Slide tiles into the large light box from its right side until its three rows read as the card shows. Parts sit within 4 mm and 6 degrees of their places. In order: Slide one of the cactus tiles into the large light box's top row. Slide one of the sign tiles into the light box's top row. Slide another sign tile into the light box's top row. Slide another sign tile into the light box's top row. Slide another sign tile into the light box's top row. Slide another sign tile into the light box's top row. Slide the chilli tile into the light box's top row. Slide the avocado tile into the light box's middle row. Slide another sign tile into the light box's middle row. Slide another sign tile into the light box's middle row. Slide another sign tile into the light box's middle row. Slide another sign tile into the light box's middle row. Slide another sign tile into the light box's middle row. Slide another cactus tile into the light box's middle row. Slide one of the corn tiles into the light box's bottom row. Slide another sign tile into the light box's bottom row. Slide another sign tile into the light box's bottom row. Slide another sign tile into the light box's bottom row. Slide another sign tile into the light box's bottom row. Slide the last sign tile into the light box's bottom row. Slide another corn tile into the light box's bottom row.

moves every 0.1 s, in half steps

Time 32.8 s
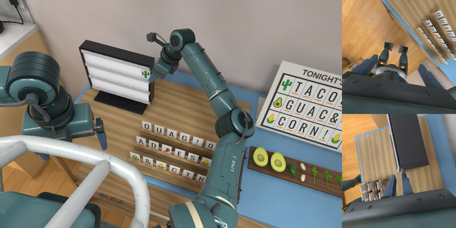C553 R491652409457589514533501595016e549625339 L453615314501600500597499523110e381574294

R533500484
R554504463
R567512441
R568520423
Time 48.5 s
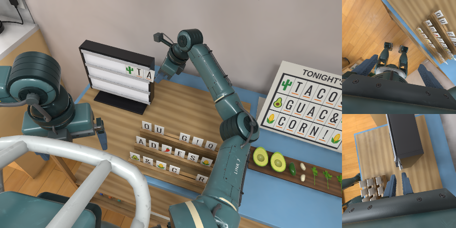C553 R496652408457589514533501594016e553627338 L453615314501600500597499523110e381574294

R477508501
R473504508
R477502508
R486500506
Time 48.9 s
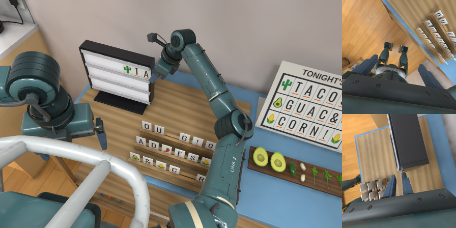C553 R491652409457589514533501595016e549627339 L453615314501600500597499523110e381574294

hold
hold
hold
R524500485
R548502469
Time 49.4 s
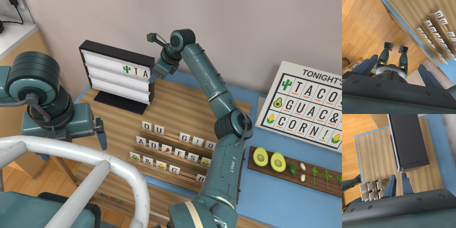C553 R492652408457589514533501595016e551628338 L453615314501600500597499523110e381574294

R561512444
R562522422
R556530407
R546534400
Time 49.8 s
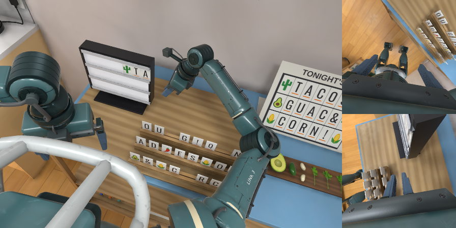C553 R505656393457589515533500594016e569632327 L453615314501600500597499523110e381574294

R537536395e580500420
R533538395
R528540395
R525544393
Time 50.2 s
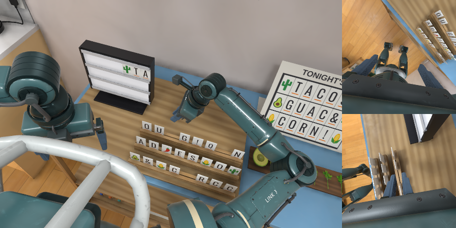C553 R513664371458589515533500594016e586631308 L453615314501600500597499523110e381574294

R521544396
R518546397
R516550397
R516550402
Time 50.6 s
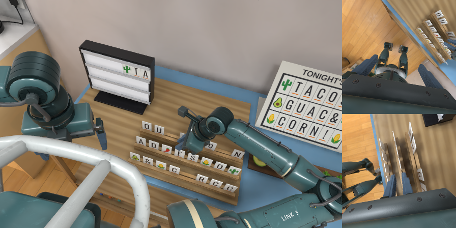C553 R517674348458589515533500594016e595623289 L453615314501600500597499523110e381574294

R510546426
R506540451
R501526476
hold
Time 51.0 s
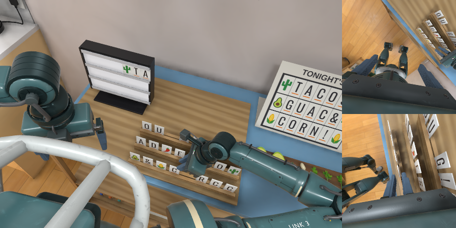C553 R518682337458589515533500594016e597617280 L453615314501600500597499523110e381574294

hold
hold
R500516500
R499534502
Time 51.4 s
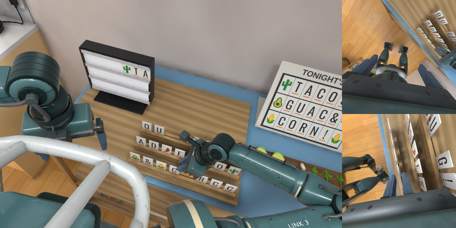C553 R518685337458589515533500595016e596617280 L453615314501600501597499523110e381573294

R499536502499500502500
R500528500
R500514500
hold
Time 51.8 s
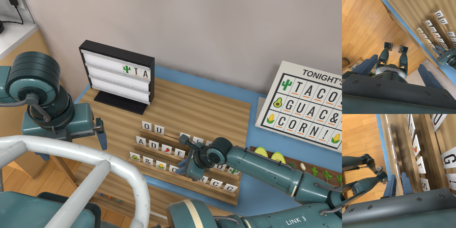C553 R518690337457589514533500595016e596618282 L453615314501600500597499523110e381573294

R500500500
hold
R500500500500500500484
hold
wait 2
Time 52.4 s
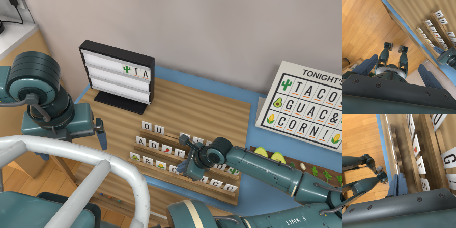C553 R518690337457589514533500595002e596618282 L453615314501600500597499523110e381573294

R500496500
R500478500
R501454503
R503430520
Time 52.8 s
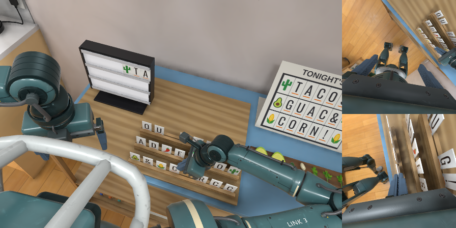C553 R518685337457589514533500594001e596617281 L453615314501600500597499523110e381573294

R503416542
R503418563
R504428579501500498500
R501436589
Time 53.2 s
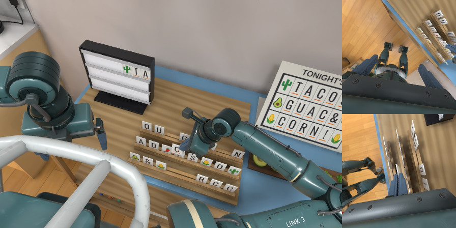C553 R519667350457589515533500595001e595622288 L453615314501600501597499523110e381573294

R498444594500500500500e470540586
R497450600e460534589
R495454599e454524587
R492460602e444518588
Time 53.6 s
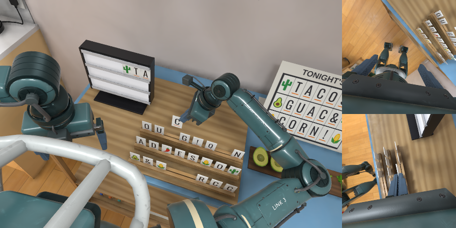C553 R518656370457589514532501595001e587629307 L453615314501600501597499523110e381573294

R488462604e436510588
R483466606e428502584
R477470603e424488580
R466474599
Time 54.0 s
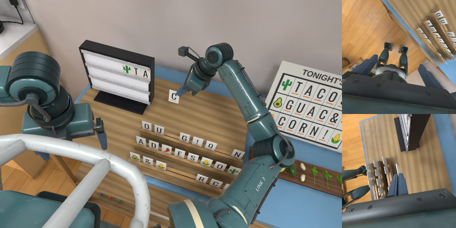C553 R515649392457589513532502595001e572630325 L453615314500600501597499523110e381573294

R455478594
R452488570
R456494545
R475498521
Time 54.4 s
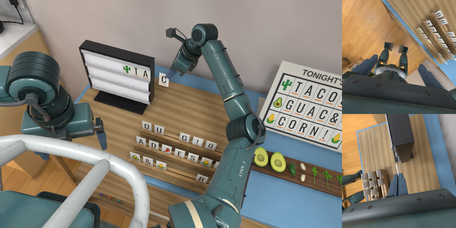C553 R505645407457589513532502595001e556626336 L453615314501600500597499523110e381573294

R492500507
hold
hold
R486504506
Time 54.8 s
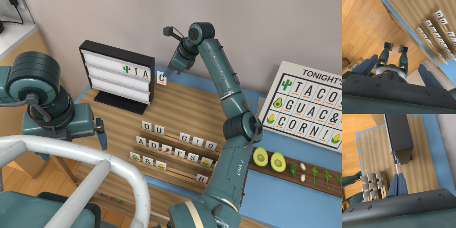C553 R504645408457589514532501595001e555626337 L453615314501600500597499523110e381573294

R472506510
R468504510
R470500509
R473498508502500501500
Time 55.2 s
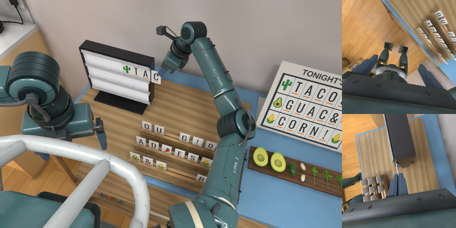C553 R498646410457589514533501595001e550625339 L453615314501600500597499523110e381573294

R472498510
R472500510
R475502509
R486500504
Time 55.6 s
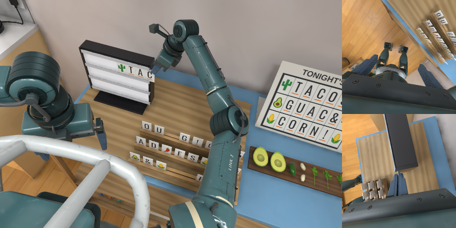C553 R492646412457589514532501595001e545624341 L453615314501600500597499523110e381573294

hold
hold
R500500500500500500515
hold
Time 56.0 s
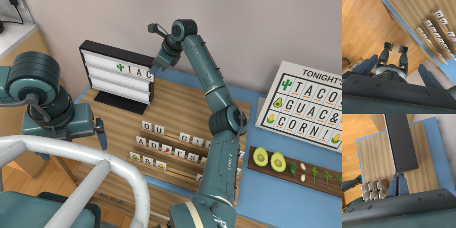C553 R492646412457589514533501595009e545624341 L453615314501600500597499523110e381573294

hold
hold
R503502499
R520514492
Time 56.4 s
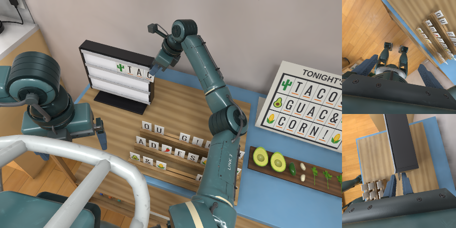C553 R492646412457589514532500595016e545624341 L453615314501600500597499523110e381573294

R535524485498500499500
R529526479
R508524477
R488518489
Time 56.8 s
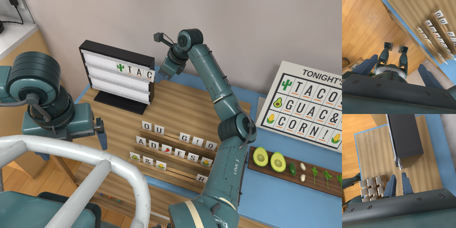C553 R496652407457589514533501595016e552629338 L453615314501600500597499523110e381573294

R476510503e492496503
R473504508e482492509
R476500508
R486502504
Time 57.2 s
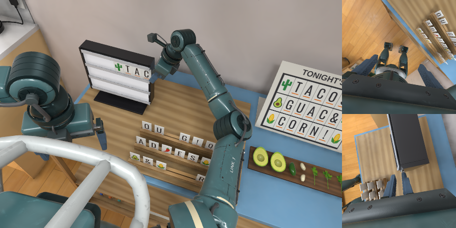C553 R491653409457589513532501595016e549628339 L453615314501600500597499523110e381574294

R495498502
hold
hold
R517502489
R531506471
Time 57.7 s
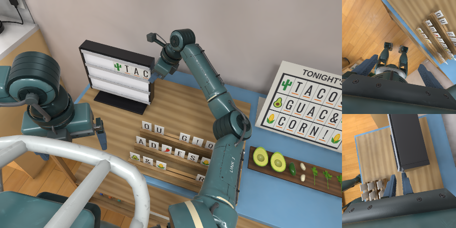C553 R492653408457589514532501595016e550629339 L453615314501600500597499523110e381574294

R529520445
R513536423
R498548413
R488550415
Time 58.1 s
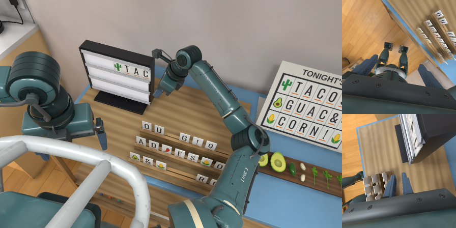C553 R495659394457589514533500594016e563635331 L453615314501600500597499523110e381574294

R482556418
R481558429e536520467
R484554449e524514476
R491542470e515508485
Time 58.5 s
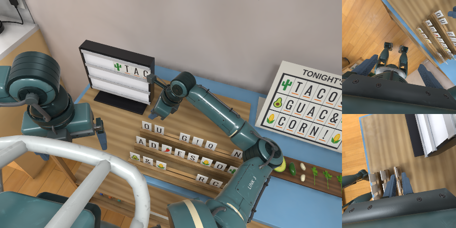C553 R492671379457589514533500594016e571639324 L453615314501600500597499523110e381573294

R496524486e506508492
Re501504498
R498500499
hold
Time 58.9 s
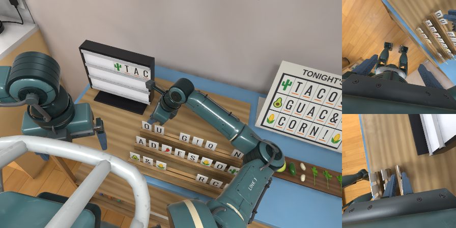C553 R491674377457589514533501595016e571640323 L453615314501600500597499523110e381574294

R500504500
R500518500
R500534500
R500538500
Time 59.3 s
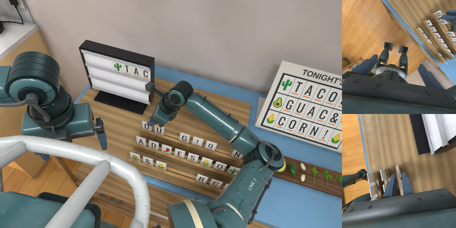C553 R491678377457589514532501595016e572642323 L453615314501600500597499523110e381574294

R500528500
R500516500
hold
hold
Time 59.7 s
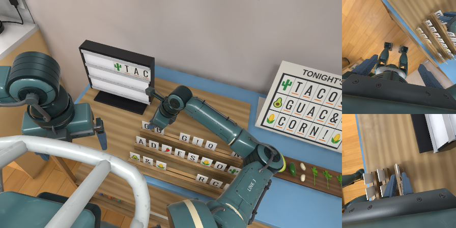C553 R491682377458589514533501595016e572643322 L453615314501600500597499523110e381574294

hold
R500500500500500500484
hold
hold
hold
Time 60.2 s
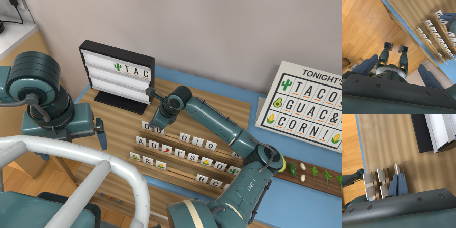C553 R491682377458589514533501595002e572643322 L453615314501600500597499523110e381574294

R500488500
R502470501
R510448512
R524434531
